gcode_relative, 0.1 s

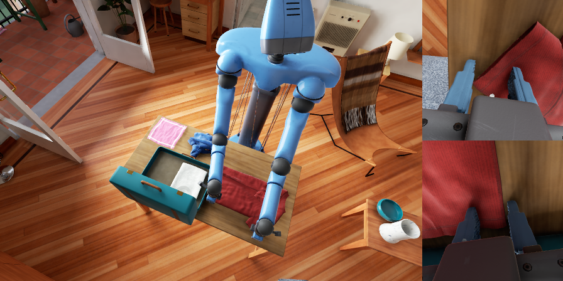R 622 -58 13, -5 0 -100, 100 0 -5, 39. L 707 235 14, -5 0 -100, -100 0 5, 45. Base. Camera 1011 34 1310, -50 -17 -85, -39 92 4

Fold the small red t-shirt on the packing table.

T1 G91 G1 X0.0 Y0.0 Z0.0 A0.0 B0.0 C0.0 S33.7
T2 G91 G1 X0.0 Y0.0 Z0.0 A0.0 B0.0 C0.0 S39.3
